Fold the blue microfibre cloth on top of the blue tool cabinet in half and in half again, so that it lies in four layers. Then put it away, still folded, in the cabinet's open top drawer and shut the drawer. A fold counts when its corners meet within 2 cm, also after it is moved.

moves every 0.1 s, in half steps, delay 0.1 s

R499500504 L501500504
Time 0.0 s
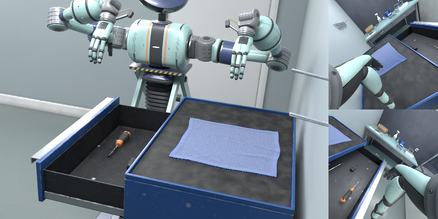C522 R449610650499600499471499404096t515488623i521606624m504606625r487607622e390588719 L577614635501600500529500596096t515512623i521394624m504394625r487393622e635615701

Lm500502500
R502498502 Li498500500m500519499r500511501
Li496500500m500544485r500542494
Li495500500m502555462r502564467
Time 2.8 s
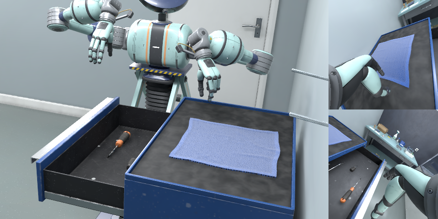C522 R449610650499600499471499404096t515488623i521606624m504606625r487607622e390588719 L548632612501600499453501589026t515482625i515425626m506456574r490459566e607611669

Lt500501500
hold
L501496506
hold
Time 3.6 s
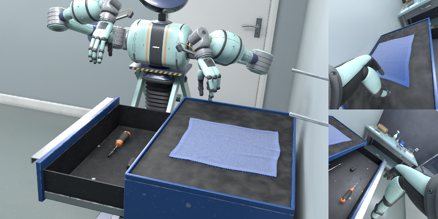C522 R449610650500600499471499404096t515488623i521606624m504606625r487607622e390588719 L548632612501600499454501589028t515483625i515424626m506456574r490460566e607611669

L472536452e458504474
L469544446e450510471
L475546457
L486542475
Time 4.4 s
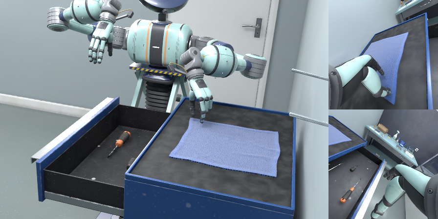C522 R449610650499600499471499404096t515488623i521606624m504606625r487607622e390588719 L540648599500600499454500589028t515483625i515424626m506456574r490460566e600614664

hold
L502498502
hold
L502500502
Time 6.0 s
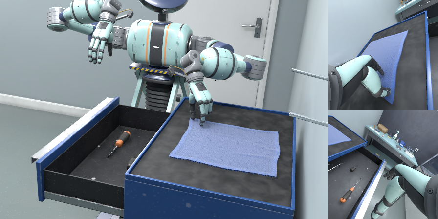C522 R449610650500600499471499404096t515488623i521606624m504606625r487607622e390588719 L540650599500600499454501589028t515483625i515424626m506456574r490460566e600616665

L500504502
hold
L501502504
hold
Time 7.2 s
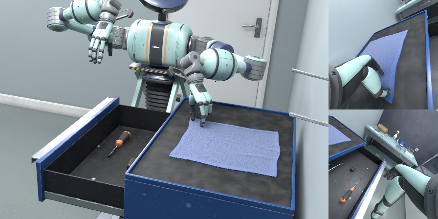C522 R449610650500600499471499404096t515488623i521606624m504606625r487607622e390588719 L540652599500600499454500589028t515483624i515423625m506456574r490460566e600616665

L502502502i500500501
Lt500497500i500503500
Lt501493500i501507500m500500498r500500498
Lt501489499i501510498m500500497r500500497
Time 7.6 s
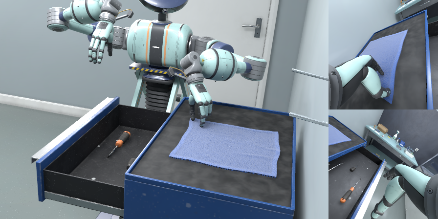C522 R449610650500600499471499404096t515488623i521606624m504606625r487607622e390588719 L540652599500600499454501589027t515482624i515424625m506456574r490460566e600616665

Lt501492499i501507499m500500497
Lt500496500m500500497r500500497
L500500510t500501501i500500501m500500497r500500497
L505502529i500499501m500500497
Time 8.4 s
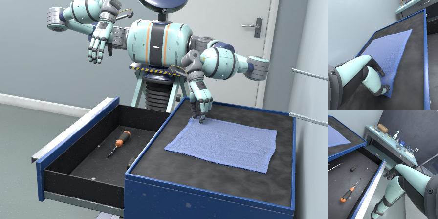C522 R449610650500600499471499404096t515488623i521606624m504606625r487607622e390588719 L542652608500600499454501589016t516474624i516430625m506456569r490459561e604617667

L510502559m500500502r500500502
L511502561m500500502
L510502559i499500500
L511502555502498500500r500500501
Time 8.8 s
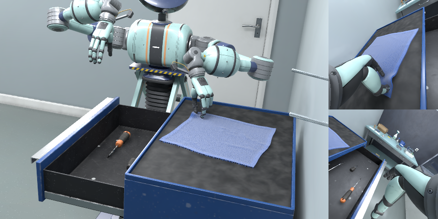C522 R449610650500600499471499404096t515488623i521606624m504606625r487607622e390588719 L544652620500600499454501589016t516474624i516429625m506457571r490459563e609618670

L508502544m500500501
hold
Lt499502501
L501502504r500500501
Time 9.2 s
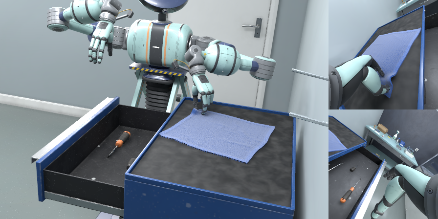C522 R449610650500600499471499404096t515488623i521606624m504606625r487607622e390588719 L545652626500600499453501588016t516474624i515429625m506457572r490459564e612618672

hold
L502490502i500501500
Re504510491 L502468502t499504500i501500500m500500501e487474492
L496448497500504500500t499505500i500499500m500500502r500500501e485454491
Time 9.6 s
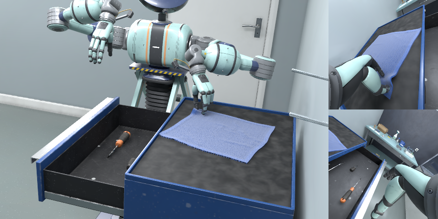C522 R449610650500600499471499404096t515488623i521606624m504606625r487607622e390588719 L545650626500600500453500588017t515475624i515429625m506457572r490459565e612618672

L491440482500508500500t500504500i500498500e480456488
L486450465500516500500e476472486
L481472448500526500500
L479490437500534500500
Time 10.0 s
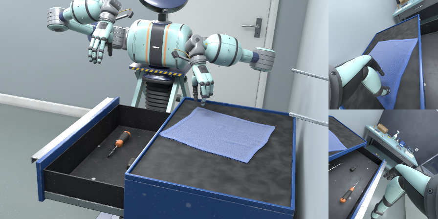C522 R448610650500600499471499404096t515488623i521606624m504606625r487607622e390588719 L543640621500600500461500592022t515479624i515427625m506457574r490459566e610609672

L476498431500536500500
L474498428498536500500
L474498428498536500500
L474500428498536502500
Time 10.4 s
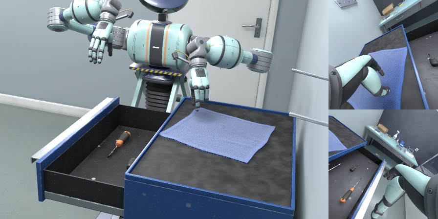C522 R449610650499600499471499404096t515488623i521606624m504606625r487607622e390588719 L537639603501600500489500599022t515479624i515427625m506457574r490459566e606610668

L474500428498536502500
L474500428498536500500
L472500428500536500500
L475500435500534502500
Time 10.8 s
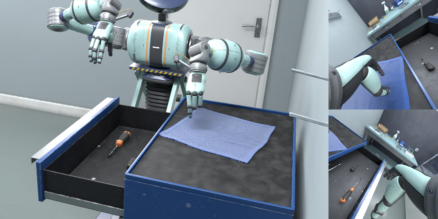C522 R449610650499600499471499404096t515488623i521606624m504606625r487607622e390588719 L532639589501600500512500599022t515479624i515427625m506457574r490459566e600610665

L481500448498528502500
L488500465498518500500
L494500487
L498498500500502502500
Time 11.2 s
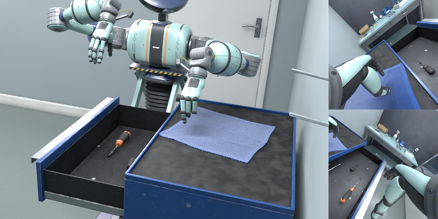C522 R449610650499600499471499404096t515488623i521606624m504606625r487607622e390588719 L529640578501600500529500596022t515479624i515427625m506457574r490459566e593611661

hold
hold
L481506503498508500500
L459516501498516500500
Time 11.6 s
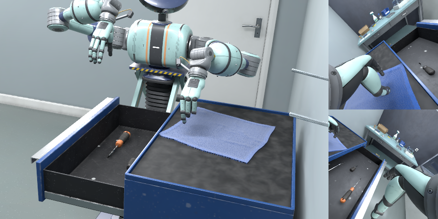C522 R449610650499600499471499404096t515488623i521606624m504606625r487607622e390588719 L528640578500600500530500595022t515479624i515427625m506457574r490459566e592611661

L441524498500522500500
L436528497500526502500
L449528499500520502500e446512484
L471530503498512500500
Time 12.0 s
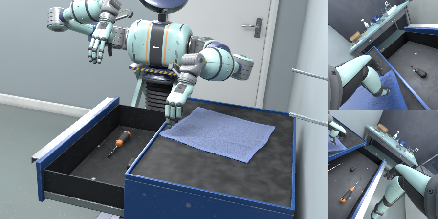C522 R448610650500600499471499404096t515488623i521606624m504606625r487607622e390588719 L515646577500600500546500589022t515479624i515427625m506457574r490459566e584614658

L487528504
L495532505
L497520504500500502500
hold
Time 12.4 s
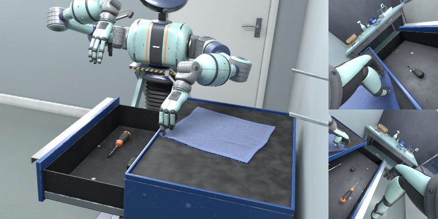C522 R449610650499600499471499404096t515488623i521606624m504606625r487607622e390588719 L513652577500600499548501587023t515479624i515427625m506457574r490459566e583616658

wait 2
L503504505t501496500i500503500
L505504507
L504504509t501490499i501508499m500500498r500500498
L504504509t501485497i501513497m500500497r500500497
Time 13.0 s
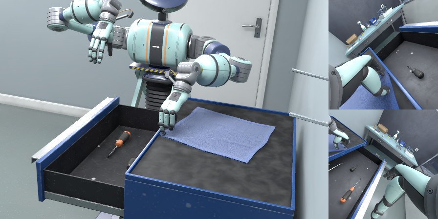C522 R449610650500600499471499404096t515488623i521606624m504606625r487607622e390588719 L513651577499600498549502587020t515478624i515428625m506457574r490459566e584617658

L506504509t501485497i501513497m500500497
L506502509t501489497i501510497m500500497r500500497
L506500511t501493498i501506499m500500497r500500497
L504500511i500505499m500500497
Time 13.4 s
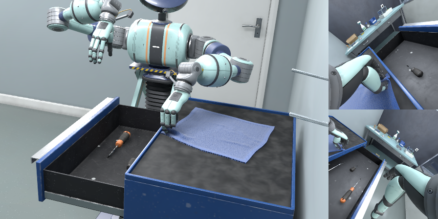C522 R449610650500600499471499404096t515488623i521606624m504606625r487607622e390588719 L514652578500600499548501587000t516463621i517442622m506457570r490459562e586617658

L504502511t500496499m500500497r500500497
L504502509t500495499i500506499m500500497
L504502509m500500497r500499497
L504502509t501494499m500500497
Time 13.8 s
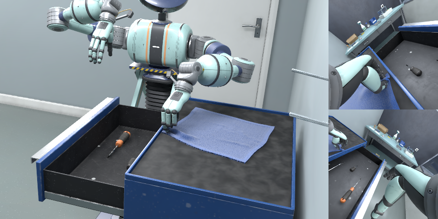C522 R449610650500600499471499404096t515488623i521606624m504606625r487607622e390588719 L514652580499600498548502587000t515462621i516443623m506457567r490459559e587617659

L504504509t501493499i501507498m500499498r500499498
Lm500499498r499499498
Lt501493498i501508498m500499499
Lt501493498m500499499r500499499
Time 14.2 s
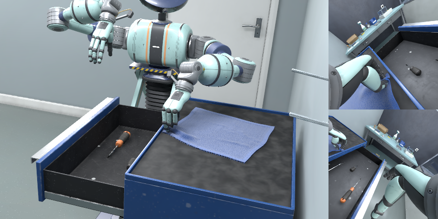C522 R449610650500600499471499404096t515488623i521606624m504606625r487607622e390588719 L515652580499600498548502587000t515461622i516442624m507456564r490458556e588617659

Li502509497r500499500
L503488507t501492498i502510497
L508468514502500498500
L510448522
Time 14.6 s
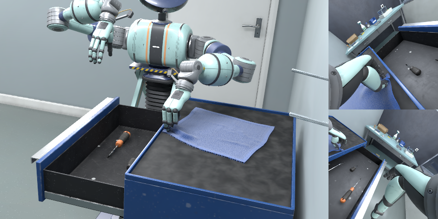C522 R449610650500600499471499404096t515488623i521606624m504606625r487607622e390588719 L515650581500600499548501587000t516461623i517443624m507455563r490457556e588617659

L514438533502500500500t501491497i501511496
L521440553500500502500
L528450572493500505500
L533464585489500506500t501490497
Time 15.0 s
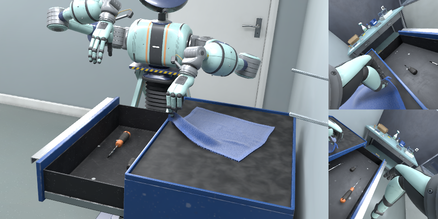C522 R448610650500600499471499404096t515488623i521606624m504606625r487607622e390588719 L519639589499600498548502587000t515461623i516443624m507455563r490457556e593613661

L536478592488500508500e567502536
L539488590488500508500
L538496584488500508500
L535502577489500506500
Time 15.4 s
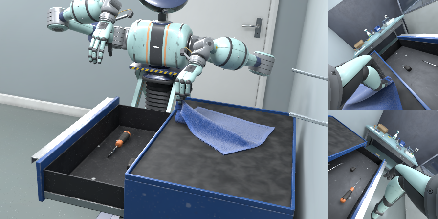C522 R449610650500600499471499404096t515488623i521606624m504606625r487607622e390588719 L526635607494599488548513587000t515460623i516443624m507455563r490457556e610613671

L536508571489500506500i502512496
L535514565491502506500
L531514556491502506500
L521510540493500505500
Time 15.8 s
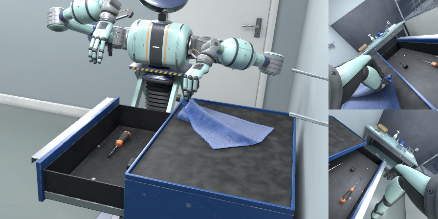C522 R449610650500600499471499404096t515488623i521606624m504606625r487607622e390588719 L533637621489597480547523585000t515460623i516443625m507455563r490457556e623616683

L510504522
hold
hold
hold
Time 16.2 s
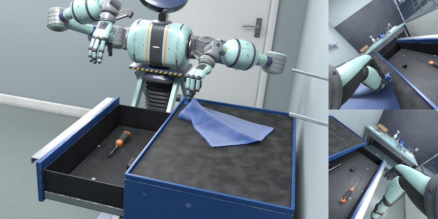C522 R449610650500600499471499404096t515488623i521606624m504606625r487607622e390588719 L535638625488597478547525585000t515460623i516443625m507455563r490457556e628616688

hold
L508508512498504502500
L515520521495506505500
L521526528493508505500
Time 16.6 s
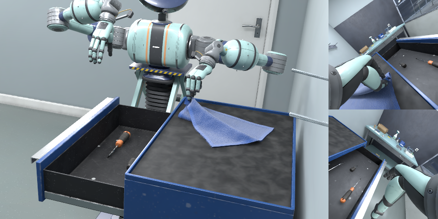C522 R449610650500600499471499404096t515488623i521606624m504606625r487607622e390588719 L535640626487596477548526584000t515460623i516443625m507455563r490457556e628617689

L521526530491508504500
L519526528493508505500
L516522523493508505500
L509512516t501496498i501507497m500500502r500501502
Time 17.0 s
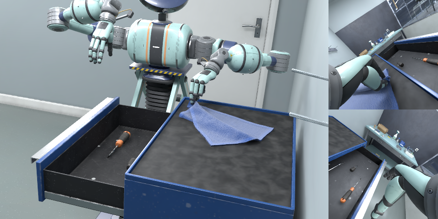C522 R449610650500600499471499404096t515488623i521606624m504606625r487607622e390588719 L539645632482595473552533579000t515460623i516442625m507455563r490457556e635618700

Lt500507501i500496500m500501504r500503506
Lt500515501i499489500m500501509r500501507
Lt500516502i499488501m500501506r500502507
Lt500511501r500501505
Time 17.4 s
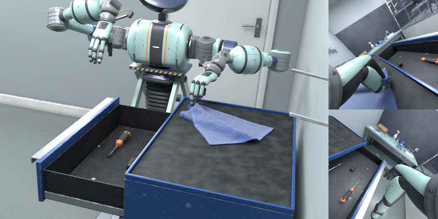C522 R449610650500600499471499404096t515488623i521606624m504606625r487607622e390588719 L540647633481594472553534578008t515469624i516436625m507456569r490459562e637618703

L502498502t500504500i500497500m500500502
hold
Lm500500502
Lm499500502
L502494502
L502472502m500500502
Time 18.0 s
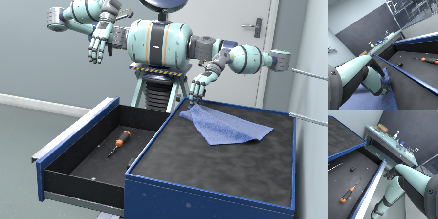C522 R449610650500600499471499404096t515488623i521606624m504606625r487607622e390588719 L540647633481594472553534578017t515476624i515430625m507457573r490460566e637618703

L502448500t500503500i500497500
L506436491502498498500t500504500
L512438476507496497500i500497500
L528448446514492490500
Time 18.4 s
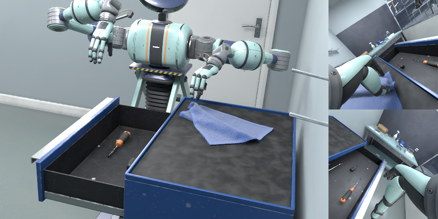C522 R449610650499600499471499404096t515488623i521606624m504606625r487607622e390588719 L541636631482595473552533579021t515478624i515428625m507457574r490460566e635616700

L541464420521488487500e452488428
L542482404521490487500e448490426
L541496398516494489500e444494427
L538508399512496492500e445498433
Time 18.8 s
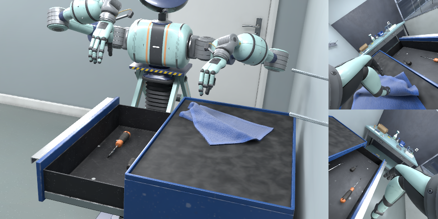C522 R449610650500600499471499404096t515488623i521606624m504606625r487607622e390588719 L549630613491599486549517586023t515479624i515427625m507457575r490460566e627614688

L536512399509498494500
L535514397507500493500
L534518398507500495500
L534518400507500495500
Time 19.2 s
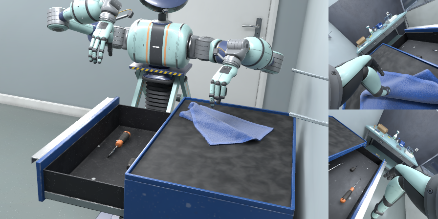C522 R449610650499600499471499404096t515488623i521606624m504606625r487607622e390588719 L556632594495600493549508587023t515479624i515427625m507457575r490460566e620614680

L531514406507498495500
L526512421505498495500
L523510439503500494500
L515504464
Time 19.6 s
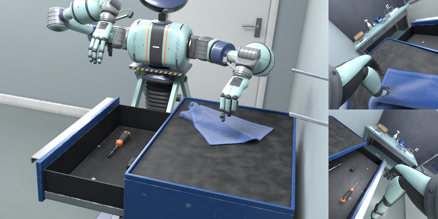C522 R449610650499600499471499404096t515488623i521606624m504606625r487607622e390588719 L563636574498600500549501587023t515479624i515427625m507457575r490460566e606612669

hold
hold
hold
L487512502
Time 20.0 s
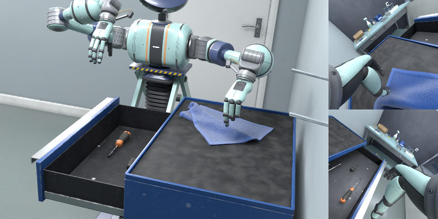C522 R449610650499600499471499404096t515488623i521606624m504606625r487607622e390588719 L565636569500600500549500587023t515479624i515427625m507457575r490460566e601611666

L472526495
L459538493498500500500
L455544492
L464542496
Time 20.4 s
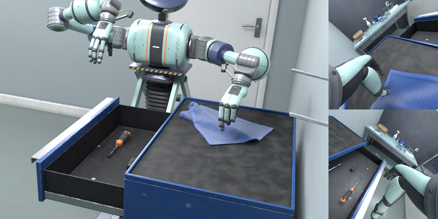C522 R449610650500600499471499404096t515488623i521606624m504606625r487607622e390588719 L560641567500600500549500587023t515479624i515427625m507457575r490460566e599614664

L476538498e463514481
L489532502e470512485
L495528503e474512487
L501520506
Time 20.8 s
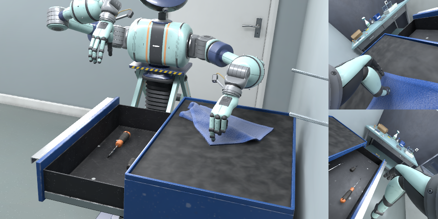C522 R449610650500600499471499404096t515488623i521606624m504606625r487607622e390588719 L554651566500600499549501587023t515479624i515427625m507457575r490460566e597617663

L501504504
hold
hold
Lt500498500
